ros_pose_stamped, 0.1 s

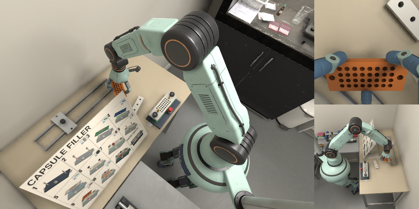R 347 -398 94, 1 0 -100, 33 94 0, 69, tips 0 -41 146, 35 20 146, -41 23 147. Base. Camera 335 93 812, -19 -45 -87, -98 17 13
pose: {position: {x: 0.3473, y: -0.3981, z: 0.0937}, orientation: {x: 0.166, y: 0.986, z: 0.001, w: 0.006}}
gripper: {position: 0.0689}
thumb: {thumb_x: 0.0000, thumb_y: -0.0406, thumb_z: 0.1459}
index: {index_x: 0.0350, index_y: 0.0196, index_z: 0.1464}
middle: {middle_x: -0.0407, middle_y: 0.0230, middle_z: 0.1469}
base: {forward: 0.0000, left: 0.0000, turn_left: 0.000}

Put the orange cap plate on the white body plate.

pose: {position: {x: 0.2973, y: -0.3802, z: 0.1047}, orientation: {x: 0.285, y: 0.958, z: 0.001, w: 0.000}}
gripper: {position: 0.0541}
thumb: {thumb_x: 0.0000, thumb_y: -0.0338, thumb_z: 0.1446}
index: {index_x: 0.0250, index_y: 0.0194, index_z: 0.1444}
middle: {middle_x: -0.0249, middle_y: 0.0147, middle_z: 0.1437}
base: {forward: -0.0001, left: 0.0000, turn_left: 0.000}
